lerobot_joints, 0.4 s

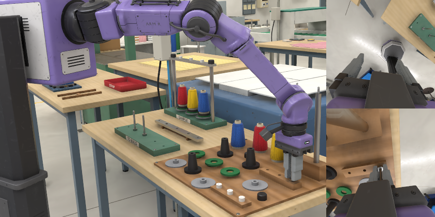R joints 107 75 7 59 -24 -48 -7, 311 -705 38, 0 0 -100, -42 -91 0, 15. L joints 170 87 25 131 -34 -124 86, 360 331 363, 0 0 -100, 0 -100 0, 94. Torso joints 838. Base. Camera -784 -1088 534, 77 58 -25, 59 -81 -6
{"right_j1.pos": 106.9, "right_j2.pos": 74.9, "right_j3.pos": 6.8, "right_j4.pos": 59.3, "right_j5.pos": -23.5, "right_j6.pos": -48.2, "right_j7.pos": -7.4, "right_grip.pos": 16, "left_j1.pos": 170.3, "left_j2.pos": 86.7, "left_j3.pos": 25.5, "left_j4.pos": 131.3, "left_j5.pos": -34.0, "left_j6.pos": -123.7, "left_j7.pos": 86.4, "left_grip.pos": 100, "t1.pos": 838.1, "forward.pos": 0.0, "left.pos": 0.0, "turn_left.pos": 0.0}

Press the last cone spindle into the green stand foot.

{"right_j1.pos": 104.6, "right_j2.pos": 74.5, "right_j3.pos": 8.2, "right_j4.pos": 58.5, "right_j5.pos": -22.4, "right_j6.pos": -48.2, "right_j7.pos": -8.0, "right_grip.pos": 0, "left_j1.pos": 170.0, "left_j2.pos": 85.7, "left_j3.pos": 25.6, "left_j4.pos": 131.2, "left_j5.pos": -34.1, "left_j6.pos": -122.6, "left_j7.pos": 85.9, "left_grip.pos": 100, "t1.pos": 837.7, "forward.pos": -0.2, "left.pos": 0.0, "turn_left.pos": 0.0}
